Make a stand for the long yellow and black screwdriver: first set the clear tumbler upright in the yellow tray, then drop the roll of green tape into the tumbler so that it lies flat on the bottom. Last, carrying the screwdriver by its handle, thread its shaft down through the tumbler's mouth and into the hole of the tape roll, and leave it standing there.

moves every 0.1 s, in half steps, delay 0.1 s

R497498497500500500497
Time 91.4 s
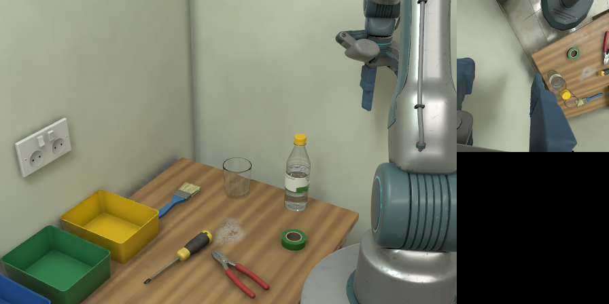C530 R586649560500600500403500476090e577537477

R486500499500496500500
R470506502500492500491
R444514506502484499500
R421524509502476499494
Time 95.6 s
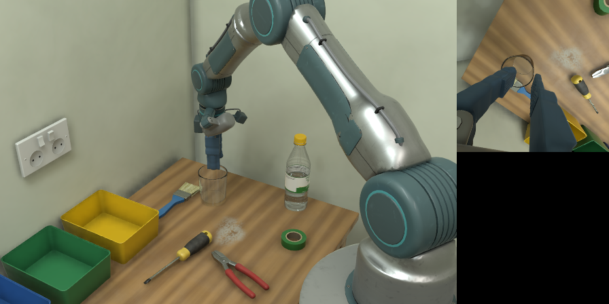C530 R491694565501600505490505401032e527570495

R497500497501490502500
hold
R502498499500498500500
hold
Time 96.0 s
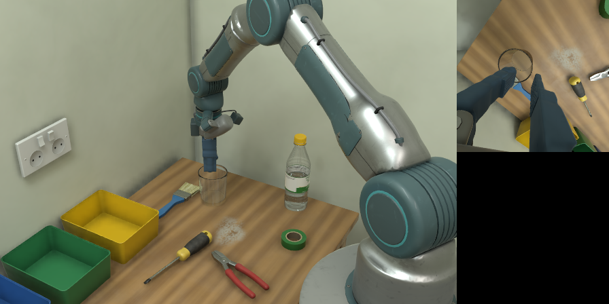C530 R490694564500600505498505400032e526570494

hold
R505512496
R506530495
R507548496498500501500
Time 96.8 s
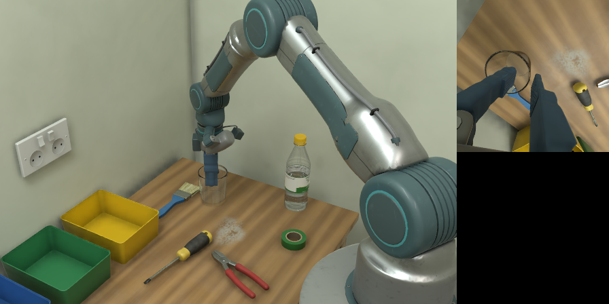C530 R491706563500600504499504400032e525578498

R502524509
R502512506
hold
hold
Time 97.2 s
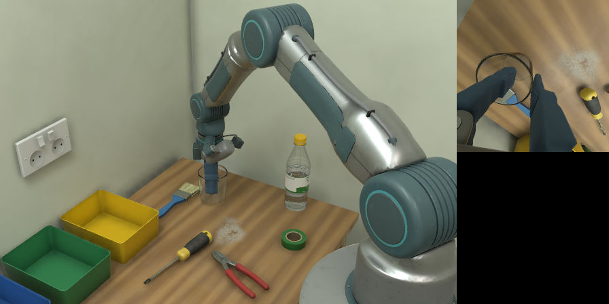C530 R491713565500600504499504400032e524583500

R502496499501500502468
hold
hold
hold
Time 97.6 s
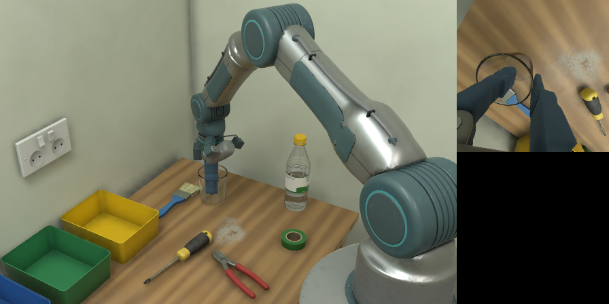C530 R491712565500600505499505400029e524582500

hold
hold
hold
hold
R503476497
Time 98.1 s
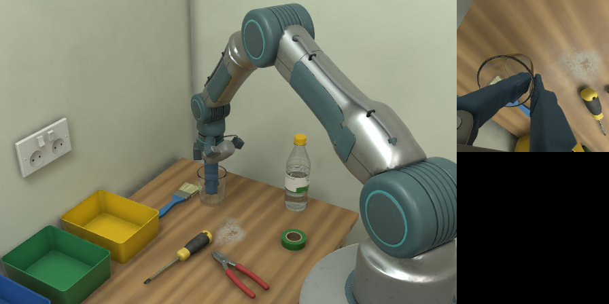C530 R490713565500600505499505400005e524582500

R499452496500498500500
R485424486500494500500
R468414469500490500500
R445420455502488499500
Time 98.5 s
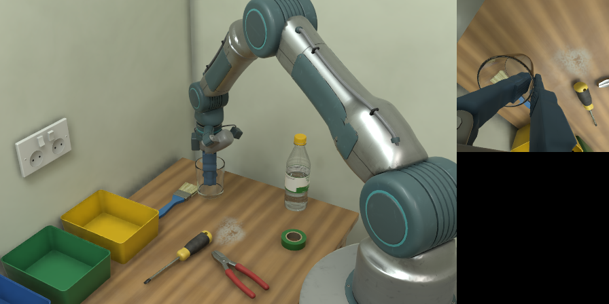C530 R489703563499600504501504400005e525577498

R428438440502490499500
R416458432500490500500
R415468428500490500500
R414474427500490500500
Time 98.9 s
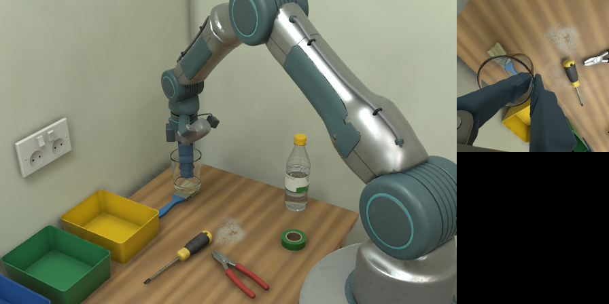C530 R473691551500600505509505401005e519568488

R412476428500492503500
R412478428500492503500
R413478429500492500500
R417482431500490500500
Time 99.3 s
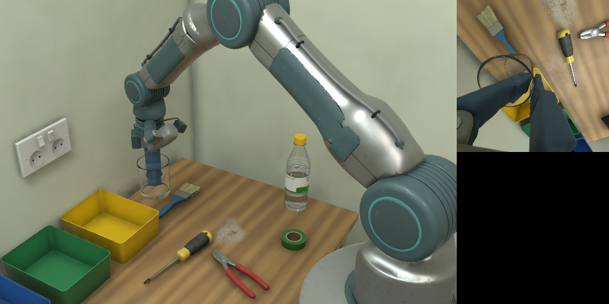C530 R455687536499600505515505401005e510565479

R424492436500490500500
R440504449500492503500
R453514461500492503500
R473518478501494502500
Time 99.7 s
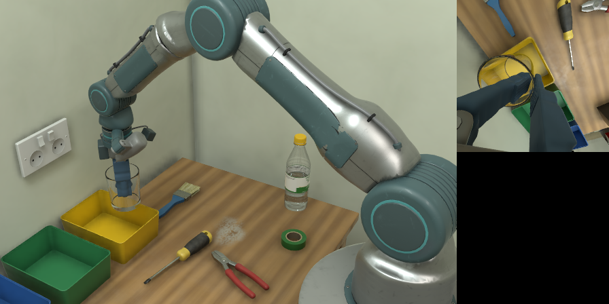C530 R440688524500600504521504402005e502567472

R488516489501496502500
R500510497
R504500499
hold
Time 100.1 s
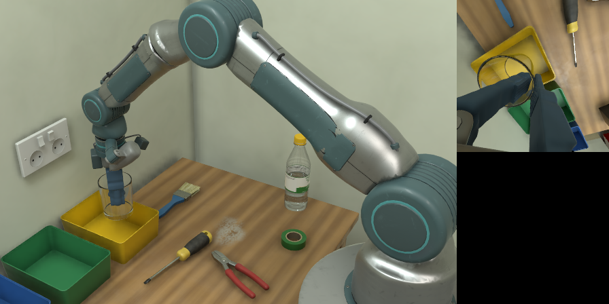C530 R437691522499600504524505403005e499570471

hold
R502512499
R502530499
R501554502
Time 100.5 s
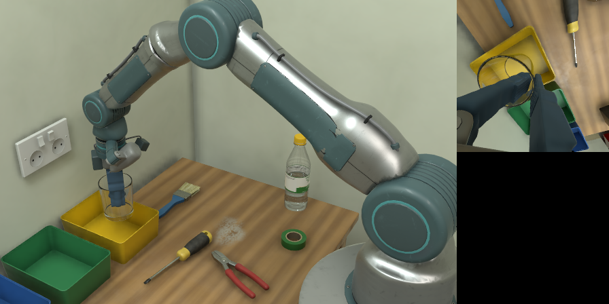C530 R437693522499600504524505403005e499571471

R501564502
R503562500
R502548499503498500500
R502534499
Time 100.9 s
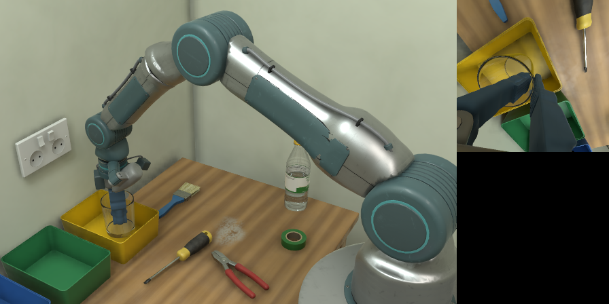C530 R437706523499600504524504403005e496579474

R502524499
R503512500
R503506500500500500521
hold
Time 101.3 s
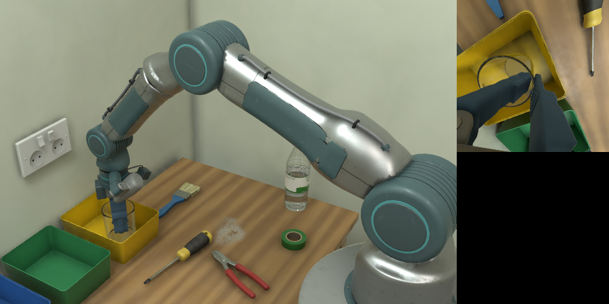C530 R437712523499600505525505403005e494583475

hold
hold
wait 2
R503476495
R506454492500500500505
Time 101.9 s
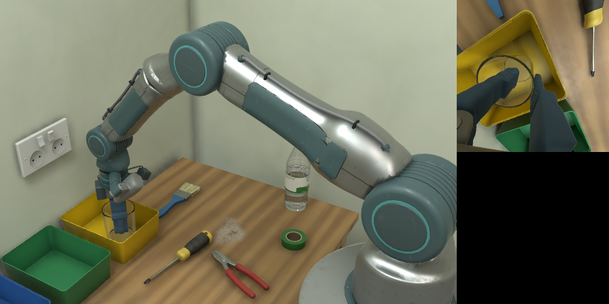C530 R437712523500600505525505403027e494584475

R519430494
R540426495497500500510
R574448497494500500500
R604482495494500500505
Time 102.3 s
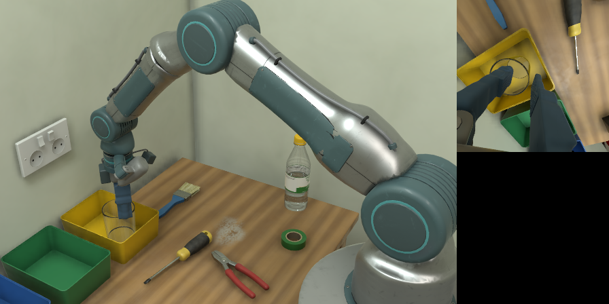C530 R442699522499600504525504403037e499574473

R618506494496500498500
R618510494496500498505
R618510494
R620510495496500498506
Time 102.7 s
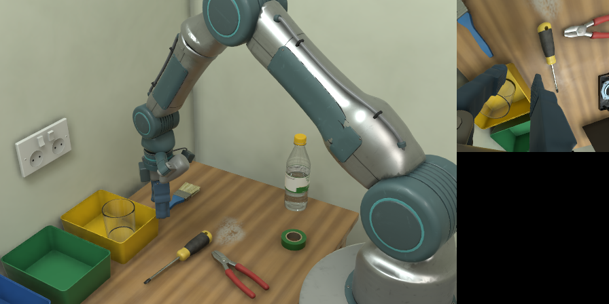C530 R466700521499600501525501403047e509563476

R621510494496500498500
R620512495495500497505
R618512494
R618512494497500497506
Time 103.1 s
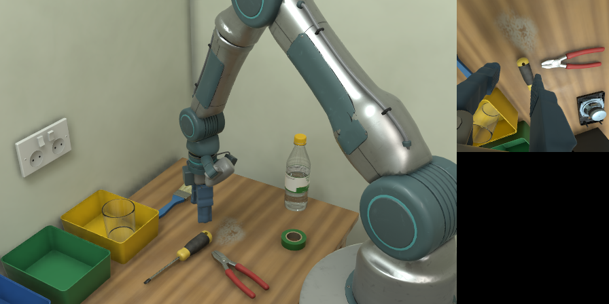C530 R490703520500600498525498403058e520557480

R618512494496500498500
R620512495496500498504
R620512495496502498500
R618512494497500497504
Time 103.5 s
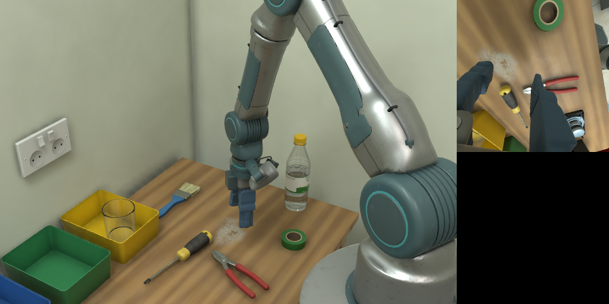C530 R514706519500600496525496403068e531555485

R613514493497500497500
R604514495497500497504
R587516497
R568518497497500497503
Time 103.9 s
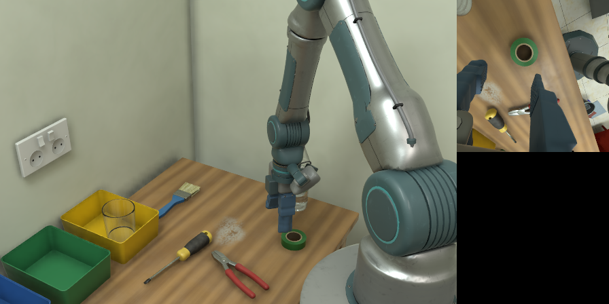C530 R537709519501600493524493403076e544554491

R543518498
R523516499499500498500
R509510498499500498500
R503502497
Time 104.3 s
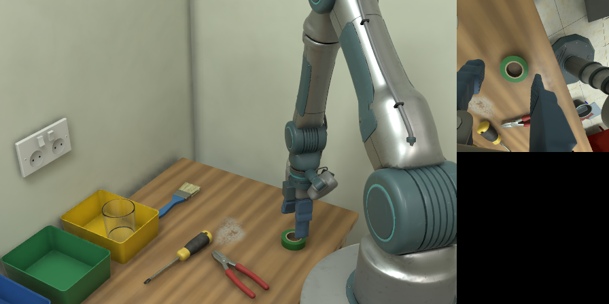C530 R545713518501600492524492403079e550557495

hold
hold
hold
hold
R499498498
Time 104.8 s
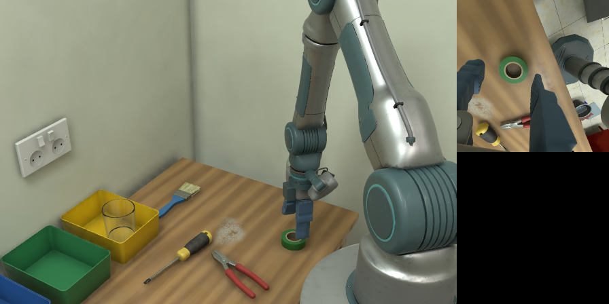C530 R545713518502600491524491403079e550558495

hold
R499498498
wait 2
R497516500
R496534501
R496544501
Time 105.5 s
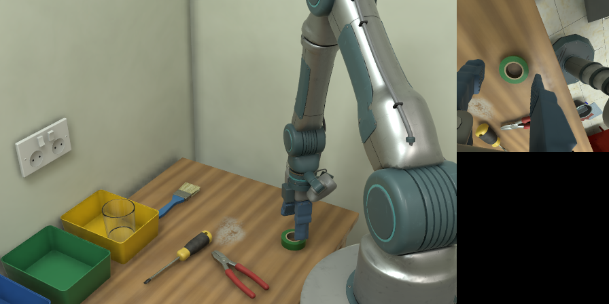C530 R544715518502600491524491403079e550559496

R497542503
R498534504
R500526506
R500512506
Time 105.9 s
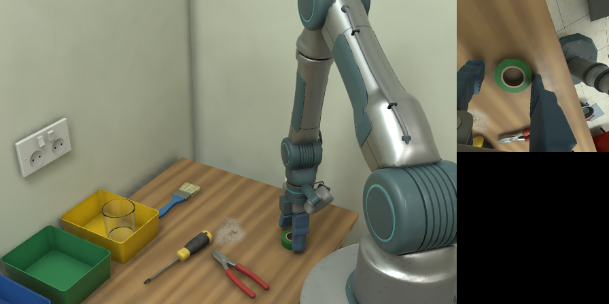C530 R544724519502600491524491403079e548566501

hold
hold
R500498497500500500460
R500498497500500500460
R500498497500500500460
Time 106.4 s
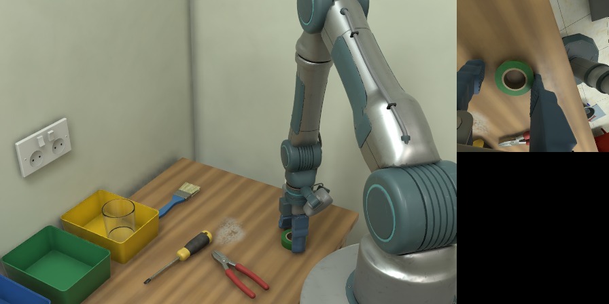C530 R544725520502600491524491403079e548568502

R502498499500500500460
R500498500500500500490
R500498500500500500490
R500498497500500500490
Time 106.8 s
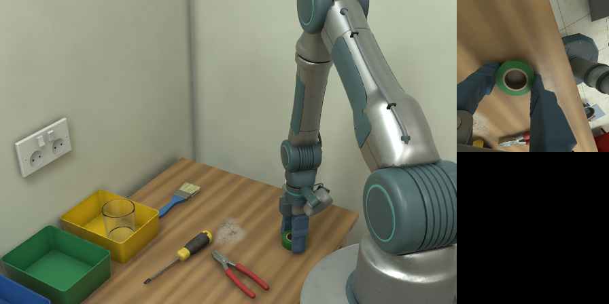C530 R544725520502600491524491403059e548568502

hold
hold
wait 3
R499478498500498500500
R494458500500496500500
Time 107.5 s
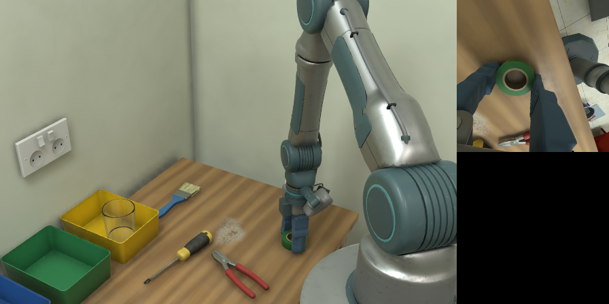C530 R544725520502600491524491403059e548568502

R469440500500490500500
R440438501500484500500
R415444505500484500500
R402456505500486500500
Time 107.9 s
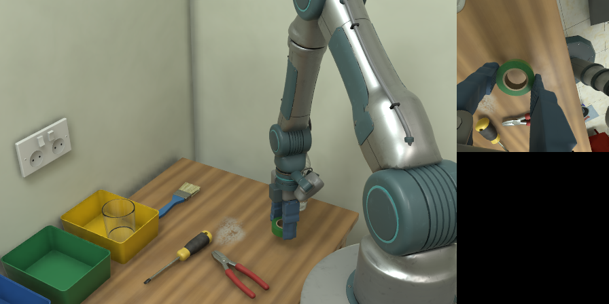C530 R535714520503600492532491406059e545560496

R395466506500486500500
R392472506500486503500
R392474506500486503500
R393476504500486503500
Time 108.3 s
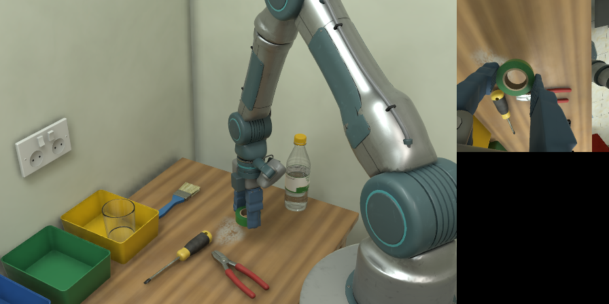C530 R513707522504600492541491409059e533557489

R393476504501486502500
R392474506500486503500
R392474506498486501500
R395474506498486501500
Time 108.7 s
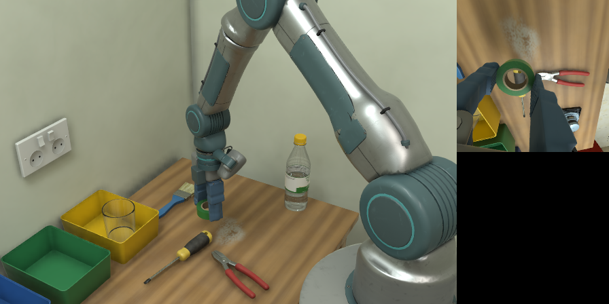C530 R491702523505600492550491414059e522559483

R395474506501486502500
R395474506501486502500
R392474506501488502500
R395476506500488503500
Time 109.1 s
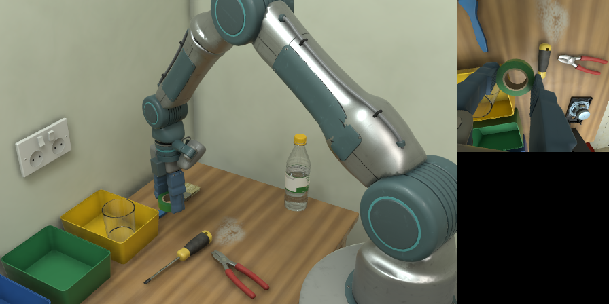C530 R468698524506600493559491420059e512564480

R400478506500490503500
R410480506500490503500
R425486504501490502500
R442490503501490502500
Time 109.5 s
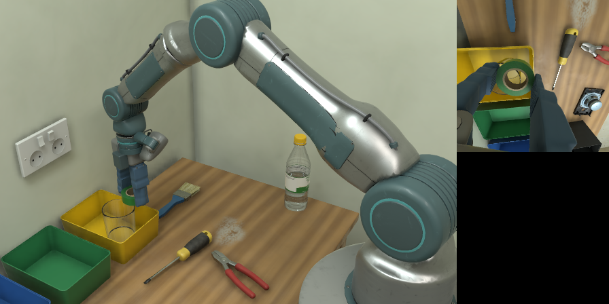C530 R448694526506600493565491424059e503573478

R462496501501492502500
R480500501501494502500
R494500500501496502500
hold
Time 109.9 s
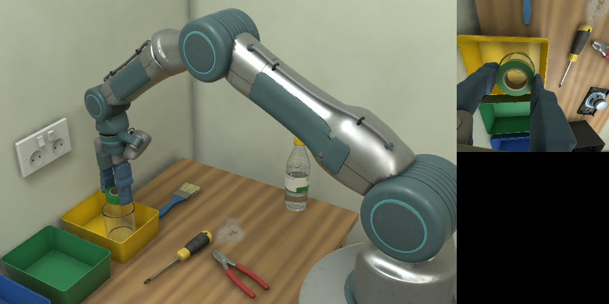C530 R440694526507600494569491428059e499579477

hold
R503498497
R503500497
R502510499
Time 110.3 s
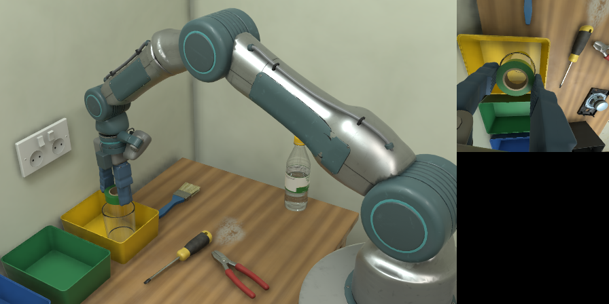C530 R440694526506600494569492428059e499579477

R502522499
R500530497
R500528497
R502516499
